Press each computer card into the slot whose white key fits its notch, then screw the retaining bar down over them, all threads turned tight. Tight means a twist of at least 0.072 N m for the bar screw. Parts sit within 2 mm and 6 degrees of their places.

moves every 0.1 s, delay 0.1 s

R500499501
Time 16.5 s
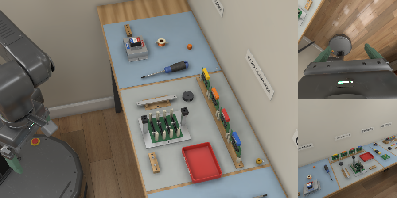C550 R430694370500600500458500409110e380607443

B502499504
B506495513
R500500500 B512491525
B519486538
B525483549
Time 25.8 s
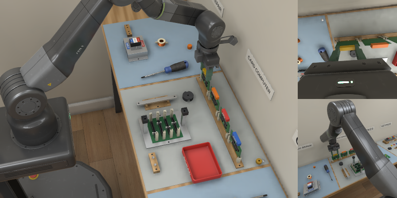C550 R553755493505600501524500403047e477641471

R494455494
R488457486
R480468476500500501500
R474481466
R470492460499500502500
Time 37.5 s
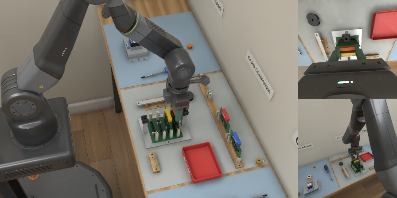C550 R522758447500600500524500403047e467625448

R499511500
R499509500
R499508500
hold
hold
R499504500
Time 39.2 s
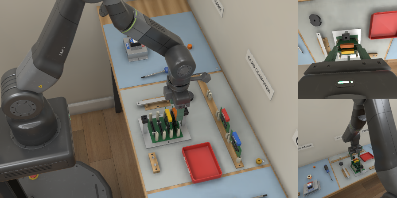C550 R525752447501600500524500403064e464623447

R543497492502500493500
R550500490502500492500
R550500491502500492500
R540499493502500493500
R527499495501500495500
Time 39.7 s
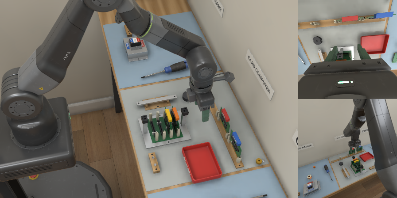C550 R549750442513599504524500403064e474629444

R513499497500500497500
hold
hold
hold
R505501502500500502500
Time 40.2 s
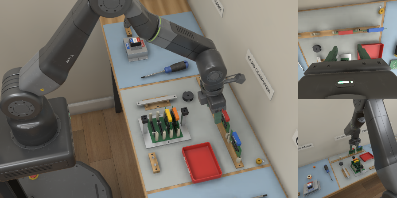C550 R554750441517598504524500403064e475630443

R512503504499500504500
R518506506498500506500
R520508507498500507500
R517508505499500506500
R511509503
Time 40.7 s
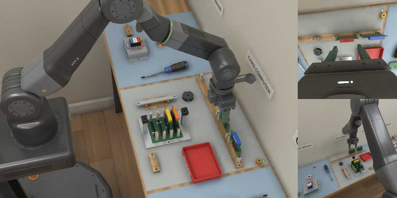C550 R562753444507600502524500403064e484640446

R505509502500500501500
R503509501
R501506501
R500502500
hold
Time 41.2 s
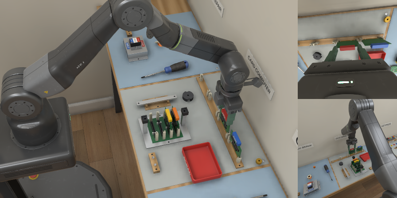C550 R565758445505600502524500403064e487644446

R499499500500500500460
R499499500500500500460
R499499500500500500460
hold
hold
R499499500500500500490
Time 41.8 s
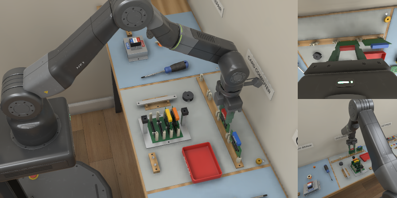C550 R565758445505600502524501403047e487644446

R499499500500500500490
R499500500500500499490
hold
hold
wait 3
R499490500
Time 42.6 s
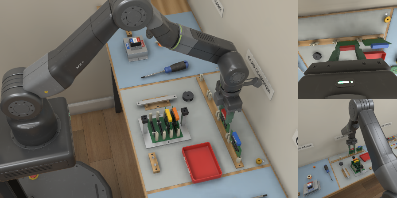C550 R565758445506600502524500403047e487644446

R498478500
R495463499
R491454499
R480457498500500501500
R468467498
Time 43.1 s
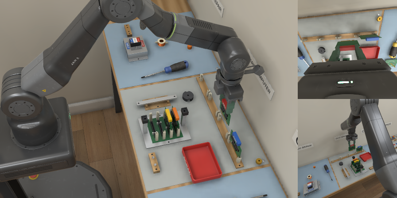C550 R561740444506600502524500403047e478633445

R457481498499500501500
R449492498499500502500
R446498499
R446499498500500502500
R446500498
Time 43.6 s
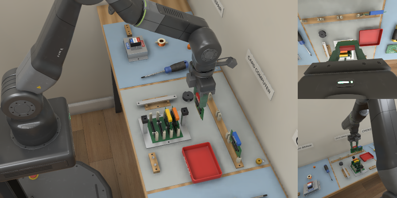C550 R535735443503600501524500403047e459619443

R446500498500500502500
R446499498499500502500
R449501498
R458509498500500502500
R469516498
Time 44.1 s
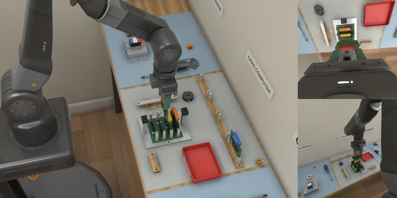C550 R508736442501600500524500403047e443611441

R484521499
R494520500
R499513500
hold
hold
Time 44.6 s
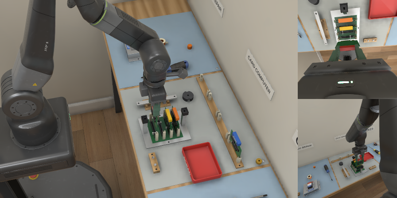C550 R504744442500600500524500403047e446613443

hold
R499507500500500499500
R498514500
R499516500
R499514500
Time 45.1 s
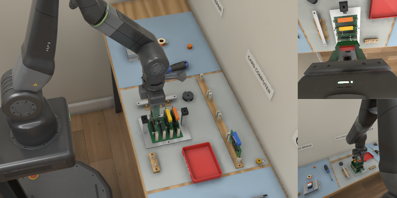C550 R503749442501600500524500403047e450614444

R499514499
R499513499
R499514499
R499513500
R499512500
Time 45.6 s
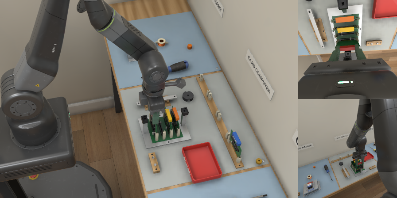C550 R503757442501600500524500403047e456618446

R500510500
R499511499
R499512499
R499512499
hold
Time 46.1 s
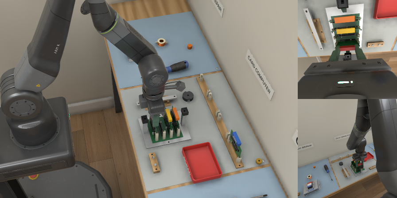C550 R503759442501600500524500403047e459619446

hold
R499504499
R499500499500500500517
hold
R499499500
hold
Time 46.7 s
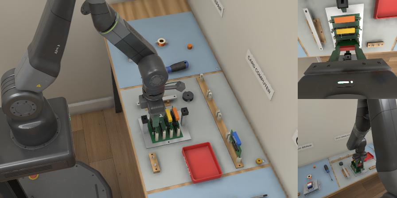C550 R503759442501600500524500403047e459619446

hold
hold
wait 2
R499491499
R500482499
R505478497
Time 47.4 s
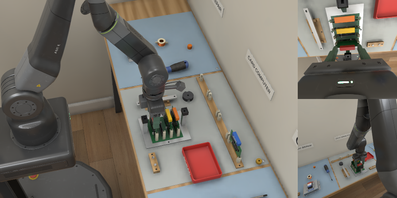C550 R503757442501600500524500403064e455617445

R513479494500500499500
R526487488500500498500
R538495483501500497500
R544500480501500496500
R545501479501500496500
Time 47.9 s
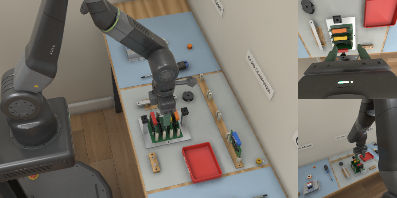C550 R517750436504600501524500403064e459619441

R545500480501500496500
R545500480501500496500
R545499480500500495500
R545499479500500495500
R545499480501500496500
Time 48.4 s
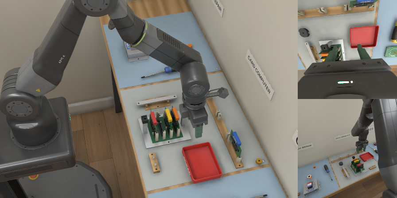C550 R542750425512599503524500403064e472627435

R543500481501500496500
R533500485
R521499490500500498500
R510499496500500498500
hold
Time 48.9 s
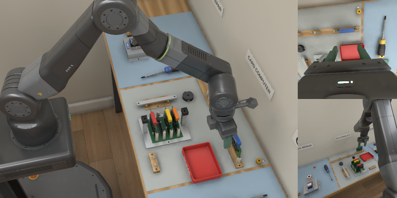C550 R560750417516599504524500403064e480634431

R499499500
hold
R500499501
R505501502500500502500
R511503504499500504500
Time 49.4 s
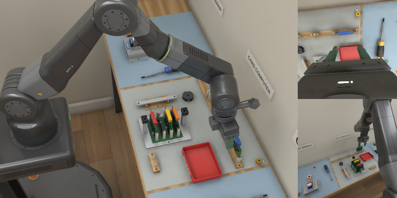C550 R561750417516599504524500403064e481635431

R517506506498500506500
R520507508498500507500
R517508507499500506500
R511508504499500503500
R505509502
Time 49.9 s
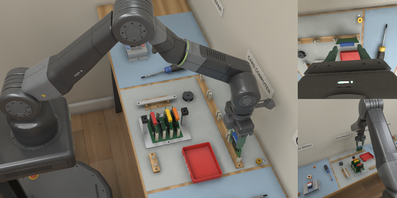C550 R570755420506600501524500403064e490645433

R502509502500500500500
R501506501
hold
hold
R499499500500500500460
R499499500500500500460
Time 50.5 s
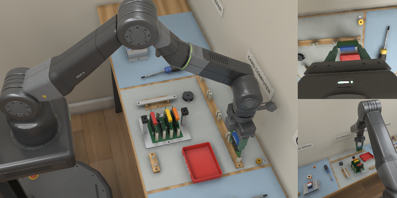C550 R571758420505600501524500403064e492647434

R499500500500500500460
hold
hold
R499499500500500500490
R499499500500500500490
R499499500500500500490
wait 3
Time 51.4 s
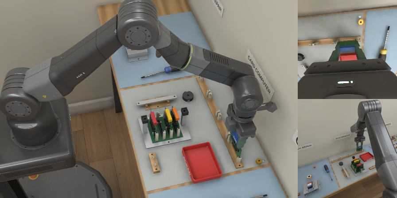C550 R571758421505600502524500403047e492648433

R499499501
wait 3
R498488500
R497476500
R495461500
R491453502
R479456507
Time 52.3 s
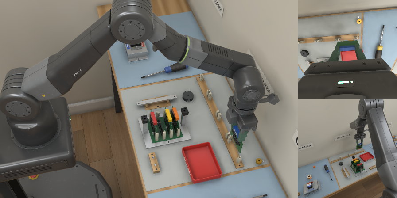C550 R569743421505600502524500403047e485640434

R466469512500500501500
R455483517
R450493520499500502500
R448498520
R448500521500500502500
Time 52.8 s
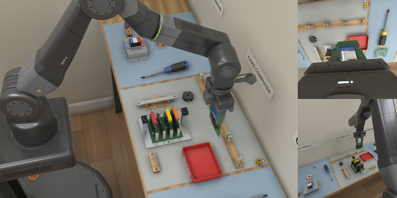C550 R546735429504600500524500403047e467624437

R448500521
R448499520500500502500
R447499520
R449501520500500502500
R458508516
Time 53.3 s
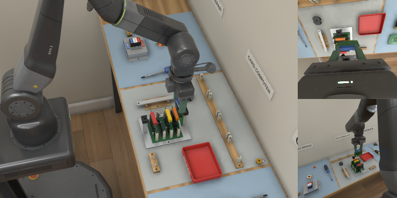C550 R518735441501600500524500403047e449614441

R469515512
R482520506500500501500
R493521502
R499514500
hold
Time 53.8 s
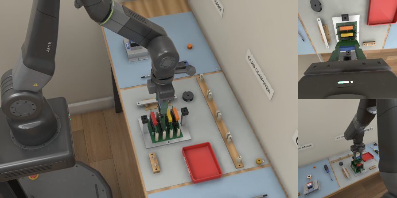C550 R510744444500600500524500403047e450615444

hold
hold
R499507500
R499514500
R498516500500500499500
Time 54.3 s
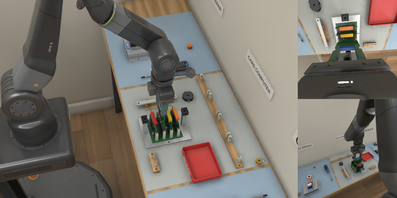C550 R510747444500600500524500403047e453616444

R498515499
R499513499
R500513500
R500514500
R499513500
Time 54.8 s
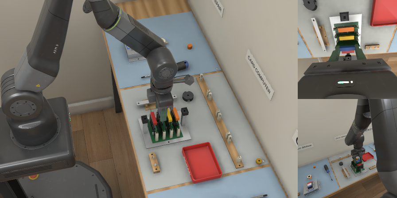C550 R510755444501600500524500403047e458619446

R499511499
R499510499
R499510500
R499511500
R499509500
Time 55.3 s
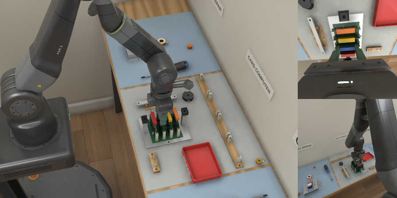C550 R510759444501600500524500403047e462621447

hold
hold
R499503500
R499500500500500500517
R499499500
hold
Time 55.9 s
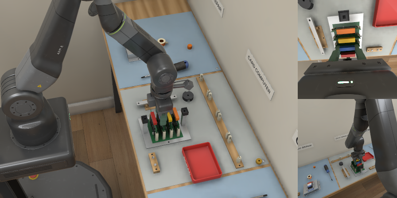C550 R510759444501600500524500403047e462621447

hold
hold
hold
hold
hold
hold
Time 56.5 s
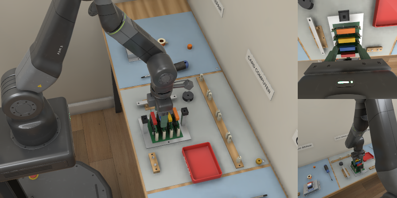C550 R510759444501600500524500403064e462621447

hold
R499490499
R499480501
R498477508
R498480518500500500470
R497488532
R497496544
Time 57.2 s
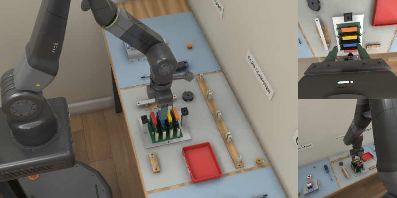C550 R509750449501600500524500403064e453617449

R496502550500500501500
R496507549
R497518540
R497529528
R498530514
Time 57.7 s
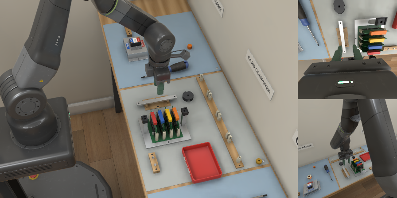C550 R508756473500600500524500403034e457622462

R499524504
R499513500
hold
hold
hold
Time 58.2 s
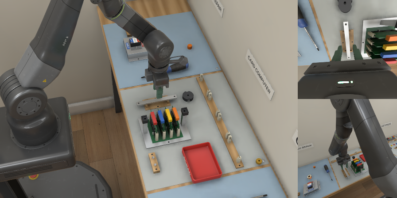C550 R508764476500600500524500403034e461626466

R499507499
R498515499
R497519499
R497518499
R498515499
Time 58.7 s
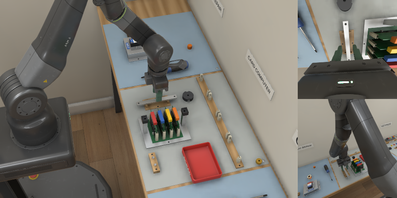C550 R507771476500600500524500403034e465630469

R499512499
R499507499
hold
hold
R499499499500500500466
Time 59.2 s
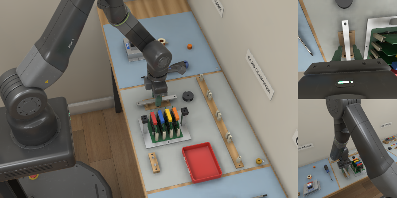C550 R507775475500600500524500403034e467633470

hold
hold
hold
hold
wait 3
R500489500
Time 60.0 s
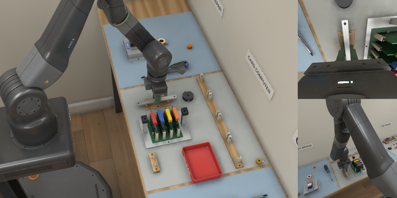C550 R507775475500600500524500403015e467633470

R500476499
R499460499
R499450496
R502452487
R505463475
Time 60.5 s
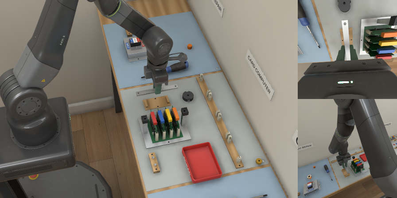C550 R507755473500600500524500403015e455621461

R508479461
R510491450
R510498447
R508501453
R505506468
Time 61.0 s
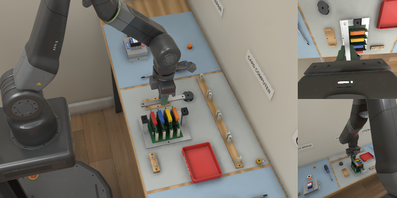C550 R512750449500600501524501403015e455618447

R503511483
R501508494
R499503499
hold
hold
